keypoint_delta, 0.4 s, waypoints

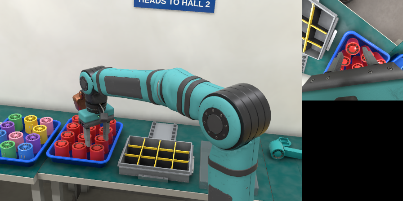R -156 713 1105, 0 100 1, -80 0 -60, 60. Camera 806, 2 45 89, 100 -4 0

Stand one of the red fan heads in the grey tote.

R499532501500501499500501499
